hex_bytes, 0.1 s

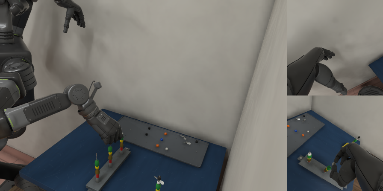R -90 544 689, 3 98 21, 93 5 -35, 1, tips 17 34 107, 19 55 108, 6 44 66, -10 41 59, -22 40 54. L -302 224 1084, -5 99 9, -44 6 -90, 96, tips 15 12 123, 21 -106 124, 4 -106 125, -13 -107 122, -28 -104 102. Base. Camera 693, 3 45 89, 100 -6 0

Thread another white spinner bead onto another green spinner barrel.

7EF803829800800800FFF800800800800800800800800800800800800800800800800800800800800800000800800800800800800800800800800800800800800800800800800
